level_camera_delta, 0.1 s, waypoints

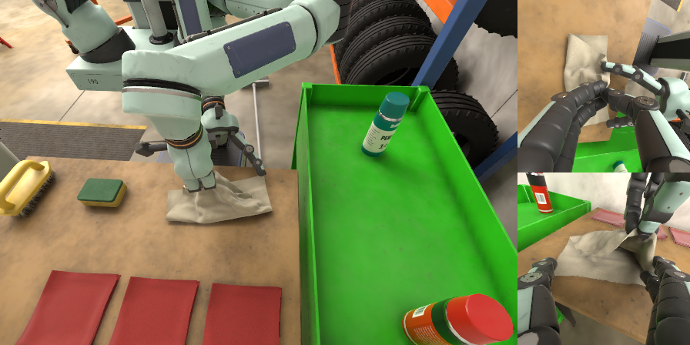R -94 510 377, 18 42 -89, -97 -8 -24, 152, tips 0 -92 176, 15 91 178, -15 79 180. L -133 439 329, -6 96 27, -21 -28 94, 0, tips 0 6 176, 15 -5 179, -15 -4 178. Camera 1345, -2 80 60, 100 2 0

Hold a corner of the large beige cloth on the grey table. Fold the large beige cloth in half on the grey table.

R500500500500500500499t500499501i500500499m500511498 L500500500499500500500t500472483i500524487m500522489
